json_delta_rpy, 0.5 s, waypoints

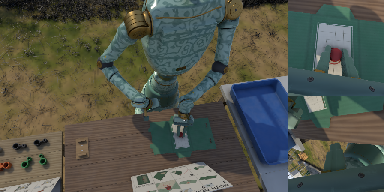R 285 -158 873, 10 64 -76, -14 -75 -65, 0. L 456 -74 827, 60 -20 -78, -33 -94 0, 22. Base. Camera 723 -454 1972, -44 19 -88, 30 95 5

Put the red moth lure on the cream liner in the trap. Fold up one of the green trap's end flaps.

{"left": {"position": {"x": -0.7, "y": 0.6, "z": -1.0}, "grip": 0.34}, "base": {"forward": 0.0, "left": -0.1, "turn_left": 0.0}}
